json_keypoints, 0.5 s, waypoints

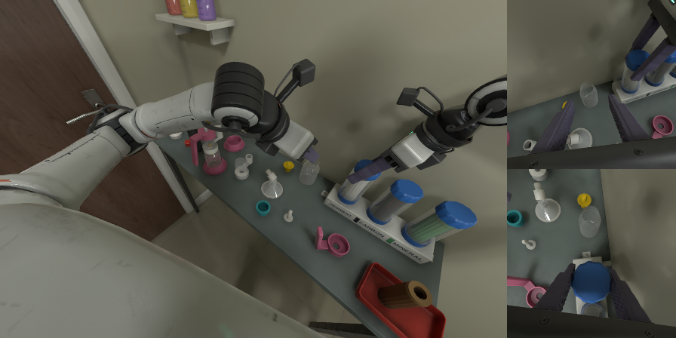R 531 -116 156, 18 30 -94, 85 -52 0, 57. L 481 47 222, 61 -33 -72, -48 -88 0, 60. Base. Camera 142 32 507, 61 27 -75, 40 -92 0
{"right": {"points": [509.3, -151.8, 268.6, 497.7, -96.2, 156.0, 563.8, -136.5, 155.9]}, "left": {"points": [407.4, 86.4, 308.5, 461.7, 11.5, 222.3, 499.9, 81.7, 222.3]}, "base": [0.0, 0.0, 0.000]}

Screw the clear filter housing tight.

{"right": {"points": [500.7, -143.9, 268.7, 512.3, -91.9, 156.0, 553.6, -145.2, 155.8]}, "left": {"points": [407.2, 85.9, 308.1, 461.6, 11.0, 221.9, 499.7, 81.3, 221.9]}, "base": [-0.3, 0.1, 0.001]}
